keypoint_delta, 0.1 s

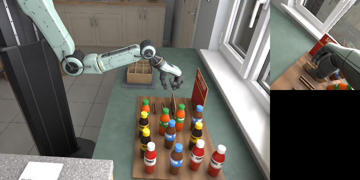R 191 555 870, 5 100 2, 99 -5 13, 22, tips 20 35 148, 31 76 150, 8 77 150, -13 48 79. Base. Camera 1467, 1 55 83, 100 -1 0

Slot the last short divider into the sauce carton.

R517504469500499500501499489t500500500i500500500m500499500r500500500 B500500500
